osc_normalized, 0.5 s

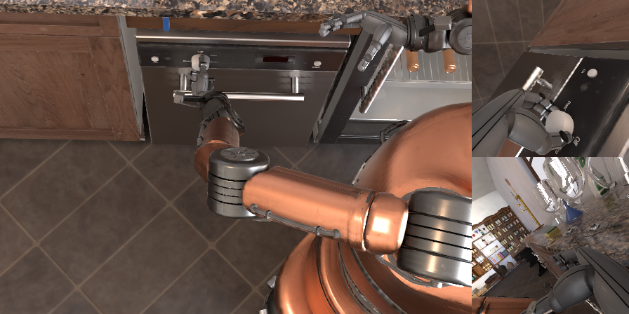R 357 -44 943, 12 99 -9, 99 -13 -5, 81, tips 13 -10 103, 18 89 104, 3 90 105, -11 90 102. L 611 52 645, 74 -67 2, -16 -14 98, 30, tips 16 -16 105, 21 -59 105, 5 -59 105, -8 -34 49. Camera 112 557 1984, 21 -29 -94, -71 -71 6

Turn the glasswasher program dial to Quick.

[0.000, -0.001, 0.000, 0.000, 0.000, 0.000, -1.00, 0.000, 0.000, 0.000, 0.000, 0.000, 0.000, 0.000, 0.000, 0.000, 0.000, 0.000, 0.000, 0.001, 0.009, -0.002, 0.417, -0.386, 0.000, 0.62, -0.008, -0.003, -0.004, 0.000, 0.000, 0.000, -0.001, -0.009, 0.000, 0.000, -0.005, -0.010]
